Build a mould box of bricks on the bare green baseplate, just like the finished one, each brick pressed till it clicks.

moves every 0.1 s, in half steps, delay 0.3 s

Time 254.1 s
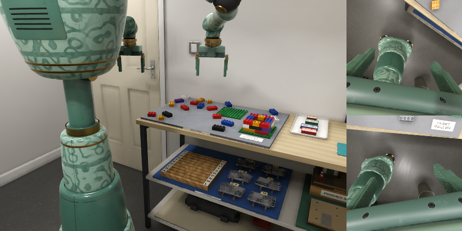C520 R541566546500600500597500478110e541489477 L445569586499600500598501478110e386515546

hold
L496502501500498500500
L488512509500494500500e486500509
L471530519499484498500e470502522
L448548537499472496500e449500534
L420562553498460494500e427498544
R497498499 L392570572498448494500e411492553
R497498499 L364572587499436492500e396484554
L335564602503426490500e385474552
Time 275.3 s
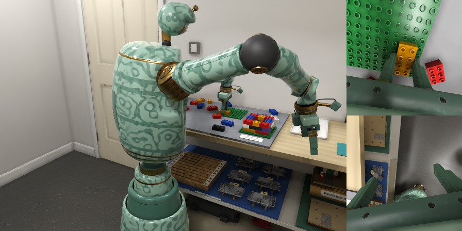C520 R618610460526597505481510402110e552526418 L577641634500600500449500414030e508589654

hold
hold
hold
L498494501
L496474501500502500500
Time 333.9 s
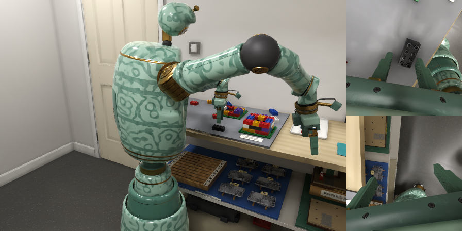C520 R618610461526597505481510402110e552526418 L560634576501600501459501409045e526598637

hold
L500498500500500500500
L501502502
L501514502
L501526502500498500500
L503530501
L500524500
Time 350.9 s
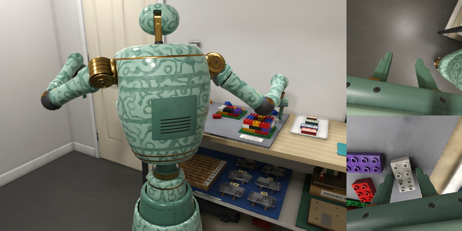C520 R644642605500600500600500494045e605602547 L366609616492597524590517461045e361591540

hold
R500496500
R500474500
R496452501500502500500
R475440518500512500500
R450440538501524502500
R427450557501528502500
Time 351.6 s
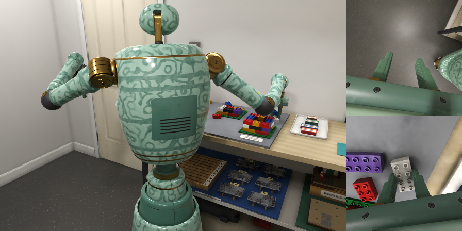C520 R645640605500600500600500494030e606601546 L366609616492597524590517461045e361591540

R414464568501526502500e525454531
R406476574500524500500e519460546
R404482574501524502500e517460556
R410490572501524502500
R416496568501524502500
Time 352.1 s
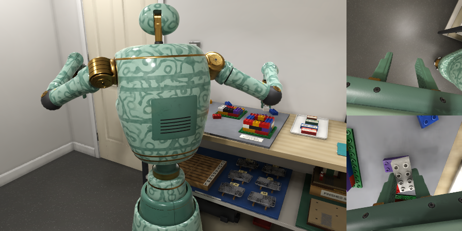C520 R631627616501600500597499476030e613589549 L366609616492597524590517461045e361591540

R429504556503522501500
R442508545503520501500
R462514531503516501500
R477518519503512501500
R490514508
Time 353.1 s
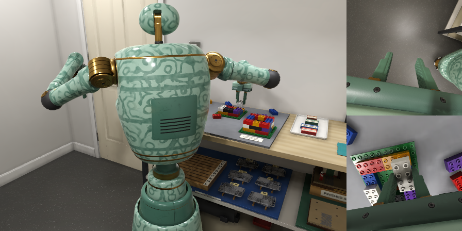C520 R603629639500600500586500449030e617575568 L366609616492597524590517461045e361591540

R506522500500502500500
R502526499
R497522499
R497516497
R500508496
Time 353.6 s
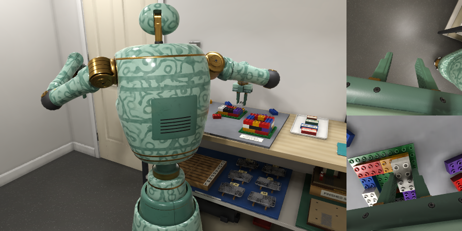C520 R604631639500600500585500448030e617575568 L366609616492597524590517461045e361591540

R502504495
R499502498
R496502500
R496508501
R500516500
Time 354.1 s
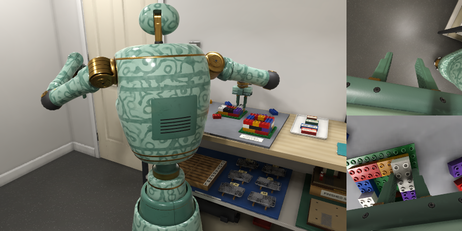C520 R603635639500600500585500447030e616576568 L366609616492597524590517461045e361591540

R502524499e496516500
R502532499
R502530499
hold
hold
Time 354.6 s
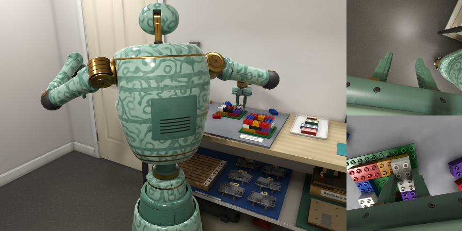C520 R603635639501600500585500447030e616576568 L366609615492597525590517461045e361591540

hold
R502514499
R502502499500500500500
R500500500
R500500500500500500515
hold
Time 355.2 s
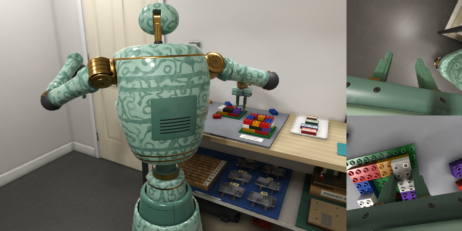C520 R603636639501600500585500447030e616577568 L366609615492597525590517461045e361591540

hold
hold
R499494498
R499474498500502500500
R503456497500508500500
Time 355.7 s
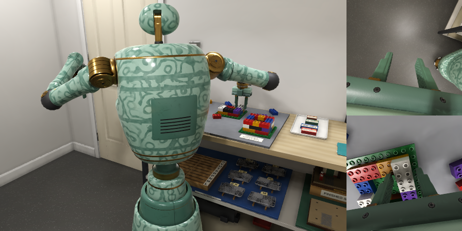C520 R603636639501600500585500448045e616577568 L366609616492597524590517461045e361591540

R515458488500534500500
R529472474500562500500
R550488456501580502500
R568498443500588500500
R580510434498590501500
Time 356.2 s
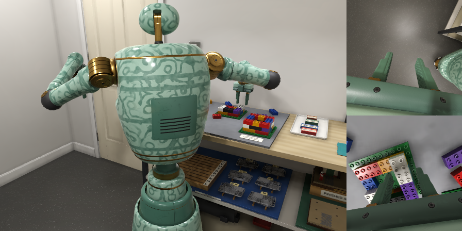C520 R605629637500600500575500434045e617576567 L366609616492597524590517461045e361591540

R581520431498590501500
R569530440500586500500
R553534454499578498500e492520460
R534530472499556498500
R517522487500534500500
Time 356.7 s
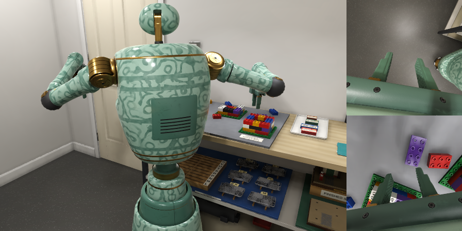C520 R623630622499600500506500400045e617581552 L366609616492597524590517461045e361591540

R507512495500516500500
hold
hold
R497500499
hold
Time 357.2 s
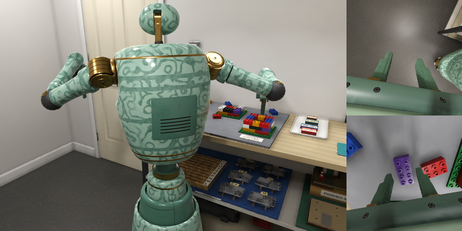C520 R630636616500600500469500405045e615584546 L366609616492597524590517461045e361591540

R500502500
R500514500
R498524501500502500500
R498528501
R498522501
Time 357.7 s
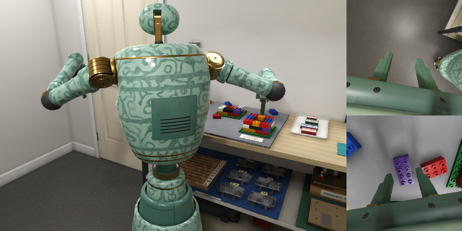C520 R630637617500600500469500405045e615584546 L366609616492597524590517461045e361591540

R500512500
hold
hold
hold
R500500500500500500460
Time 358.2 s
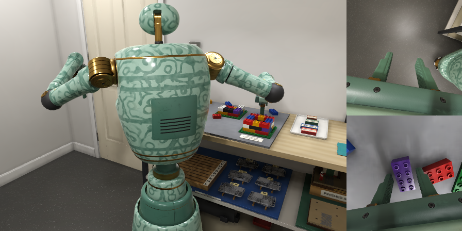C520 R629642617500600500468500405045e614586546 L366609616492597524590517461045e361591540

R499500498500500500460
R500498500500500500460
R500498500500500500490
R502484499500500500490
R501460497500500500490
R491444505500486500500
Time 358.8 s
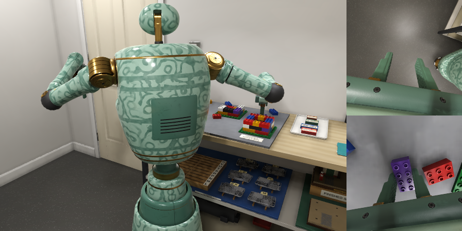C520 R629642617500600500468500405030e614586546 L366609616492597524590517461045e361591540

R475446518500462500500
R452456537500442500500
R424462558498430501500e508480555
R405468572498428501500
R398474576500432500500
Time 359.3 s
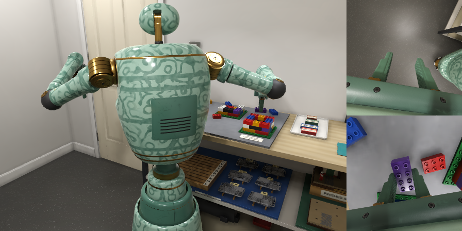C520 R626631619500600501485501401030e616582547 L366609616492597524590517461045e361591540

R396482577501436502500
R397488579501436502500
R404496574503434501500
R414506566503432501500
R433514550501438502500
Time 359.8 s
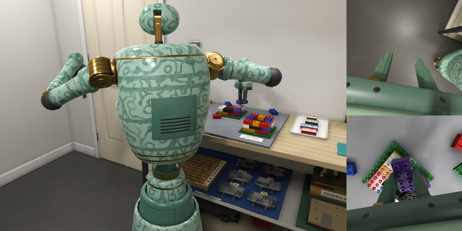C520 R601625638500600499546499411030e618572566 L366609616492597524590517461045e361591540

R459522532501454502500
R480530516503472501500
R494534507
R501526502501498502500
hold
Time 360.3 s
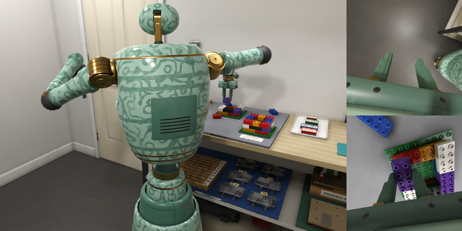C520 R583628652501600499584499445030e611549589 L366609616492597524590517461045e361591540

R500502500
hold
hold
R498508494
R497516493498498501500
R496514495
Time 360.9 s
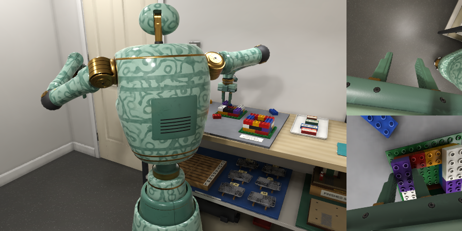C520 R583633652500600500585500447030e609548592 L366609616492597524590517461045e361591540

R494504500500500500500
R499502498
R504502494
R505508496
R502516499
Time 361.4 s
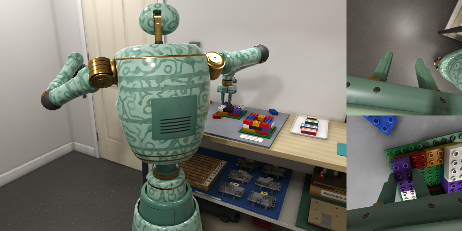C520 R582635651500600499585500448030e609548593 L366609616492597524590517461045e361591540

R502524499
R502532499
R502530499
hold
hold
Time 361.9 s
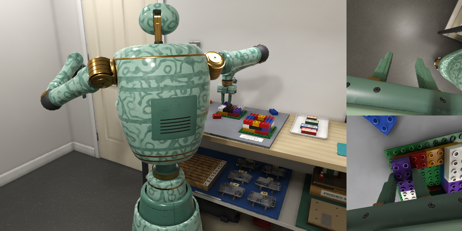C520 R582636651500600500585500448030e609548593 L366609615492597525590517461045e361591540

R502514499
R501502497500500500500
R499500498
R499500498500500500515
hold
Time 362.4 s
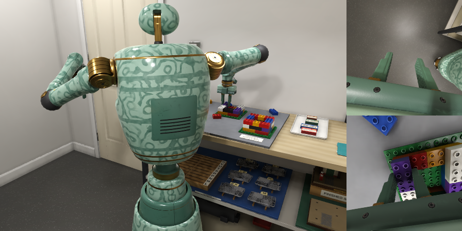C520 R582636651500600500585500448030e609548593 L366609615492597524590517461045e361591540

hold
hold
R500494500
R497474499500498500500e508506488
R490454497500492500500
R457456488500472500500
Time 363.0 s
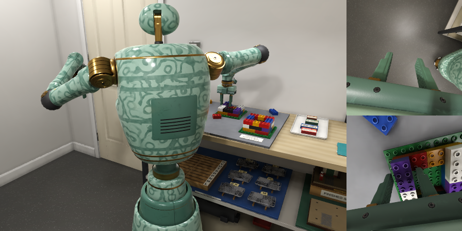C520 R582636651500600500585500448045e609548593 L366609616492597524590517461045e361591540

R418468479500450500500
R387482472500444500500
R373490468500450500500e458460552
R366496467500456500500e443460564
R364502467498458501500e428462572
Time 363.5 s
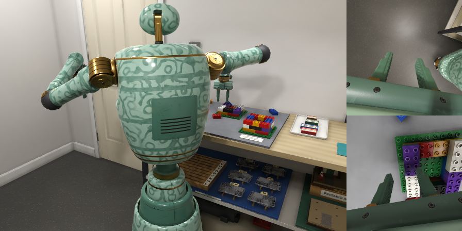C520 R573628649500600500594500465045e609547592 L366609616492597524590517461045e361591540

R364506467499460503500e415470575
R364508467499462503500e409476570
R363508466501462502500e397484568
R365512465501462502500
R364516467499460503500
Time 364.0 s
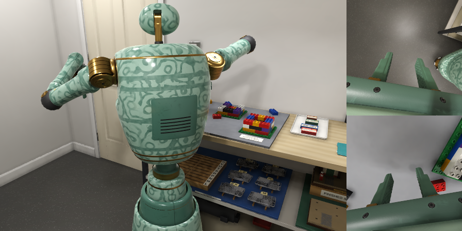C520 R539627641501600500600499506045e593537609 L366609616492597524590517461045e361591540

R369520468499456503500e381512548
R388520474499458503500e420550536
R432512483501470502500e465554521
hold
R497500499
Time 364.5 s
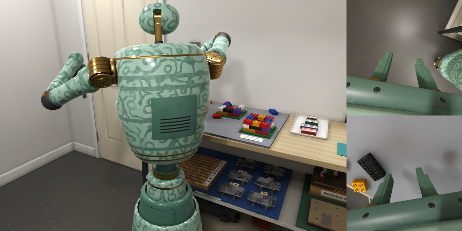C520 R505631633501600500591499541045e563535624 L366609616492597524590517461045e361591540

hold
hold
hold
R499500498
hold
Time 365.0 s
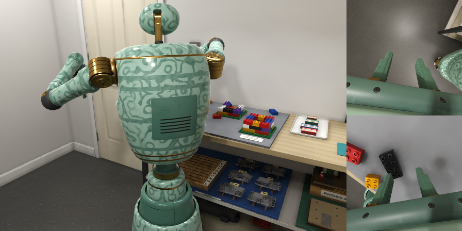C520 R496632631500600500585500553045e559541627 L366609616492597524590517461045e361591540

hold
hold
R500498500499498503500
hold
hold
R499500498
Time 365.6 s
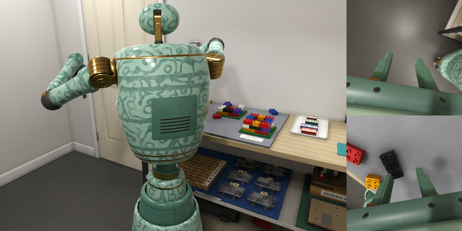C520 R496632631500600500585500553045e558541627 L366609616492597524590517461045e361591540

hold
hold
R499498498500498500500
hold
hold
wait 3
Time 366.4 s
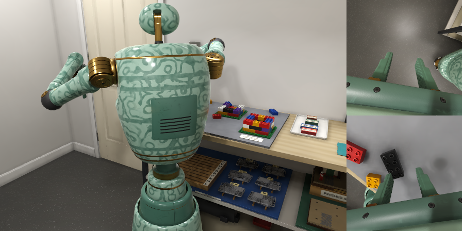C520 R496632630499600500584501554045e559542627 L366609616492597524590517461045e361591540

hold
R499500498500498500500
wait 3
R502498499
R504498500 B500500502
R506498500500502500500 B499500504
R506500500 B499500506
R511500500500504500500 B499499507
R513500501 B498499509
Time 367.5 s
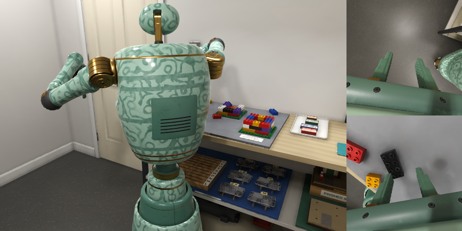C520 R496632630499600500583501555045e559542627 L366609615492597524591517461045e361591540

R517498504500504500500 B498499511
R518498502502506499500 B497500513
R520498501502506499500 B497500514
R522500502500506500500 B497499516
R525498504500506500500 B497499517
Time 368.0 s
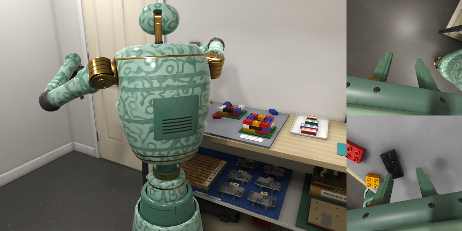C520 R496632631499600500584501555045e559541628 L363609611491597524592517464045e361591535

R527500505500508500500 B496499519
R527500505500508500500 B496499520
R529498504500508500500e531504493 B496499521
R532498505500510500500e533506492 B496499522
R532500505500510500500 B496499523
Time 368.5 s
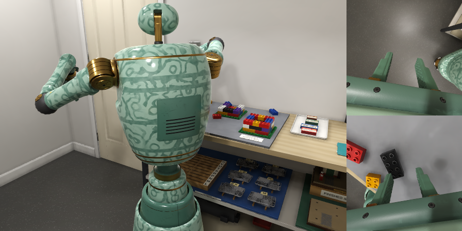C520 R496632630499600500584501555045e559541629 L358609601490597524594517470045e361591526

R534500505500510500500 B496498524
R534498505500510500500 B495499524
R534498506500510500500 B495499525
R534500505500510500500 B495499525
R536500504500510500500 B495498525
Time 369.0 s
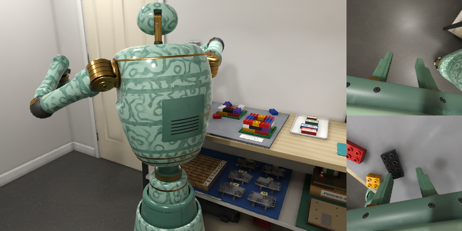C520 R496632631499600500584501554045e559541631 L353609588488597523596517478045e362591514

R536500506500510500500 B495498525
R536498506499510498500e539508490 B495499525
R534498505499510498500e534508489 B495499525
R532498505500508500500e536506489 B495499524
R532498505500508500500e536504489 B496499524
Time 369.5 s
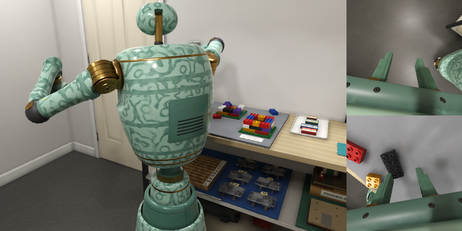C520 R496632631498600500584501555045e559541632 L349609573486597521598517487045e365591500

R534502505500510500500 B496499523
R532500505502510499500 B496498523
R530500506502508499500 B496499521
R529498504500508500500 B496499520
R527500503499508498500 B496499519
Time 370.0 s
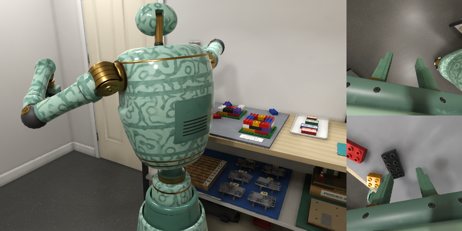C520 R495632630499600500584501555045e560543633 L346609558484597520598517495045e368591486

R523500504500506500500 B496499518
R523500504500506500500 B497499516
R522500502500506500500 B497499515
R518500502500506500500 B498499513
R514498503500504500500 B498500511
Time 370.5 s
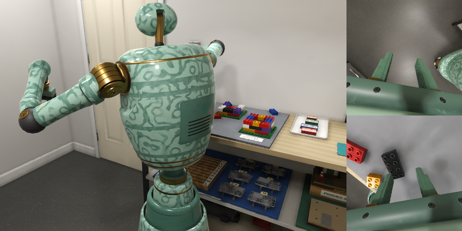C520 R495632630499600500583501555045e561545634 L344609546483597519598517502045e371591476

R513498501500504500500 B498500510
R511500500 B498500508
R509500501500502500500 B499499506
R507500502 B499500504
hold
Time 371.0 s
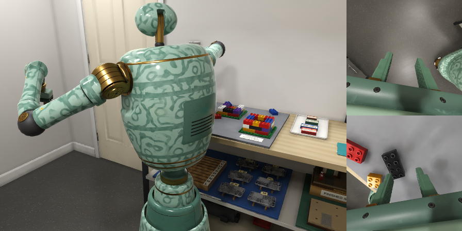C520 R495632630499600500584501555045e561546634 L344609539482597518598517507045e374591469

hold
hold
hold
R486498497500492500500
R471496496499486498500e452470514
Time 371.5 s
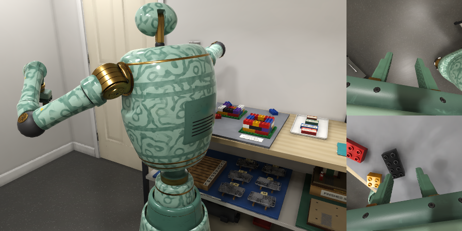C520 R495632630499600500583501555045e562547634 L344609537482597518598517507045e375591467

R469502497501484497500e442468515
R476510498501488497500e457478512
R490510497500492500500e474492505
R497502499e492496501
hold
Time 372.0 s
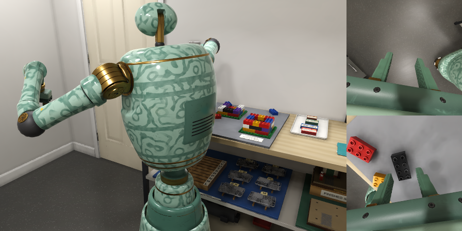C520 R490633630500600500578500563045e554542636 L344609537482597518598517508045e375591467

hold
R500524500500504500500e482498504
R500546500e460496508
R502544499e464494507
R502528499e478498504
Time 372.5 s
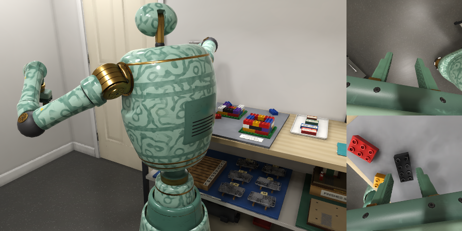C520 R489634629500600500577500564045e551541637 L344609537482597518598517507045e375591467

R502514499e488502502
hold
hold
R502498499500502500500
hold
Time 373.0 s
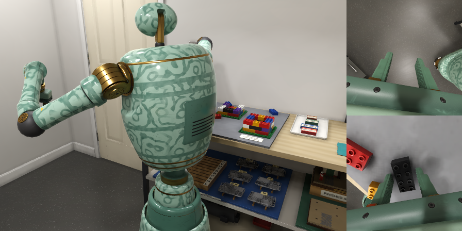C520 R489642629500600500578500563045e544541638 L344609537482597518598517507045e375591467

hold
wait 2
R500500500500500500460
R500500500500500500460
R499498498500500500460
hold
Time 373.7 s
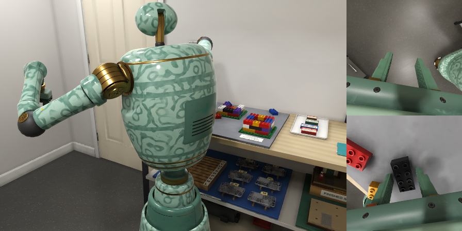C520 R489642629500600500578500562045e544540638 L344609537482597518598517507045e375591467

R509488501500498500500
R523470504500494500500
R551458511500492500500
R590456518499490498500e633522457
R602466517499490498500e650560440
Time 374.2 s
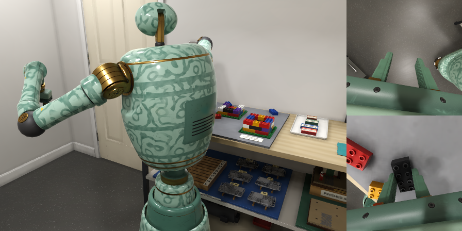C520 R490641629500600500578500563030e545540638 L344609537482597518598517507045e375591467

R587480510499492498500
R567488507499492496500e604640429
R560488507499492496500e574646423
R580488513499494498500e560624409
R605486518501494497500
